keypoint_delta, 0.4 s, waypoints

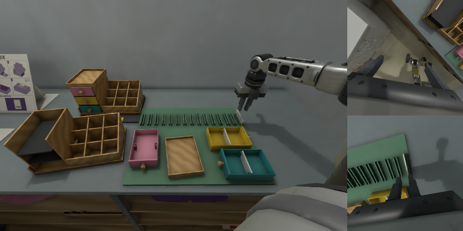R 322 406 517, 0 100 0, 100 0 0, 19. L -474 184 61, 0 100 0, 87 0 49, 110. Base. Head -30 41. Camera 1342, 0 66 75, 100 0 0

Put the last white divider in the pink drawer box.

R506509511502500502502500502 L500500500 B500500500
